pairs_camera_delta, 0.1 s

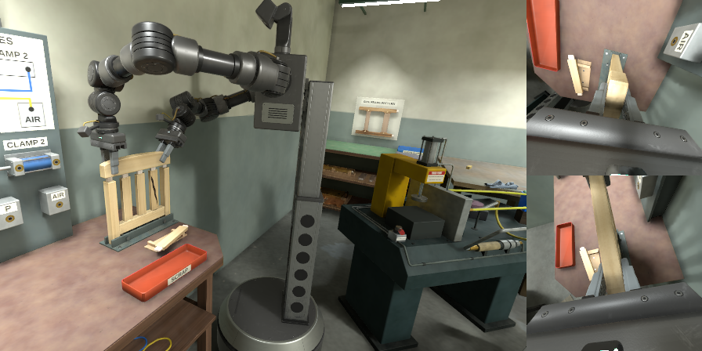R -398 -65 1093, -36 87 -35, -88 -19 43, 26. L -492 -20 921, -6 95 29, -88 -19 43, 26. Base. Camera 543, 7 -96 -28

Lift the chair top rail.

R: position x=+2 y=-17 z=-5 rotation rx=-1.0 ry=-0.3 rz=+0.5 grip=-26 | L: position x=+1 y=+2 z=+1 rotation rx=-0.8 ry=-0.2 rz=+0.6 grip=-26 | base forward=+0 left=+0 turn_left=+0.0
